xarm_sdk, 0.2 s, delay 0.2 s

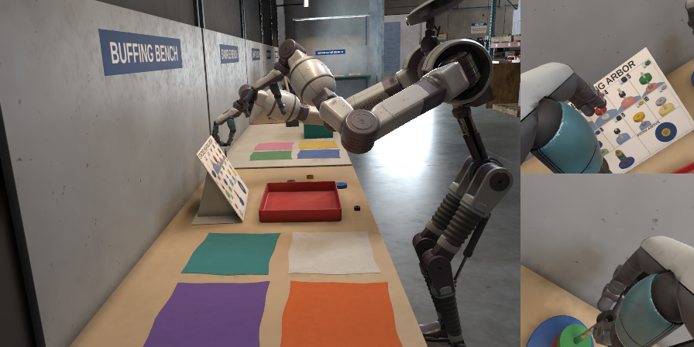R 1005 -153 204, 2 -1 -100, 100 0 2, 14, tips 22 41 153, 30 75 154, 6 76 154. L 777 151 375, 0 0 -100, -100 0 0, 119, tips 22 14 152, 30 -130 154, 6 -130 154. Base. Camera 614 2005 586, 10 -96 -24, -99 -9 -5
right.set_servo_cartesian([1005.1, -153.4, 203.5, 178.6, 0.4, 90.1])
right.set_gripper_position(103)
right.move_thumb(22.1, 40.9, 152.9)
right.move_index(29.9, 75.2, 154.2)
right.move_middle(6.1, 76.2, 154.0)
left.set_servo_cartesian([776.6, 150.6, 375.0, 180.0, 0.2, -90.0])
left.set_gripper_position(850)
left.move_thumb(21.6, 13.6, 151.9)
left.move_index(29.9, -129.6, 153.6)
left.move_middle(5.8, -130.1, 154.5)
base.move(0.0, 0.0, 0.0)

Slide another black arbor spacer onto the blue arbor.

right.set_servo_cartesian([1005.6, -153.4, 198.8, 178.1, 0.6, 90.1])
right.set_gripper_position(4)
right.move_thumb(22.1, 45.9, 151.9)
right.move_index(29.9, 72.2, 153.2)
right.move_middle(6.2, 73.8, 153.2)
left.set_servo_cartesian([776.3, 150.6, 375.6, 180.0, 0.1, -90.0])
base.move(-0.1, -0.1, 0.0)
